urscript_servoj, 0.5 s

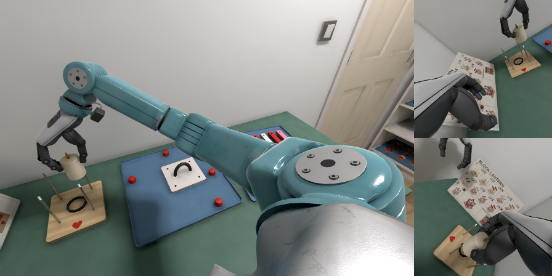R joints 71 30 -34 73 72 -88 -32, 608 -211 204, -1 0 -100, 53 85 -1, 35, tips 16 22 124, 24 72 125, 6 72 126. L joints 74 24 -57 119 42 -107 61, 483 69 225, 0 1 -100, -99 16 0, 50, tips 15 -14 124, 21 -79 125, 4 -79 125. Torso joints 290. Base. Head -59 37. Camera 120 -74 559, 41 -68 -60, -86 -52 0
servoj([1.2345, 0.5157, -0.5876, 1.2658, 1.2522, -1.5310, -0.5628]) # right
rq_move(162) # right
set_thumb([0.016, 0.022, 0.124]) # right
set_index([0.024, 0.072, 0.125]) # right
set_middle([0.006, 0.072, 0.126]) # right
servoj([1.2876, 0.4153, -0.9903, 2.0783, 0.7362, -1.8601, 1.0733]) # left
rq_move(122) # left
set_thumb([0.015, -0.014, 0.124]) # left
set_index([0.021, -0.079, 0.125]) # left
set_middle([0.004, -0.079, 0.125]) # left
set_torso([0.290])
set_base([0.000, 0.000, 0.0000])
set_head([-1.0283, 0.6489])

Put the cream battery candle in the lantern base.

servoj([1.3225, 0.3223, -0.6373, 0.8447, 1.1850, -1.3757, -0.7808]) # right
rq_move(202) # right
set_thumb([0.016, 0.037, 0.121]) # right
set_index([0.023, 0.064, 0.124]) # right
set_middle([0.006, 0.063, 0.123]) # right
set_index([0.021, -0.080, 0.125]) # left
set_base([0.000, 0.000, -0.0002])
set_head([-1.0255, 0.6486])
